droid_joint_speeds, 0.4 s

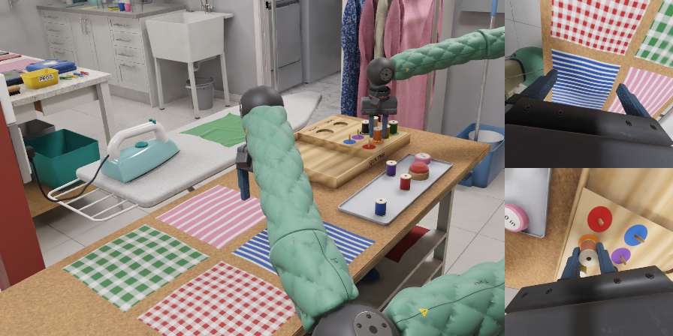R joints 125 51 -120 109 -70 82 -69, 731 -279 71, 0 -1 -100, 87 50 0, 29. L joints 107 71 -81 112 105 -110 -50, 639 451 182, 0 -1 -100, 100 -5 0, 110. Torso joints 445. Base. Camera 52 1203 706, 58 -70 -42, -79 -62 -5

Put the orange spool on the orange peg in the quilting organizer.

[-0.02, 0.00, -0.01, 0.01, -0.02, -0.02, 0.01, 0.79, 0.00, 0.00, 0.00, 0.00, 0.00, 0.00, 0.00, 0.00, 0.000, 0.000, 0.000, 0.000]
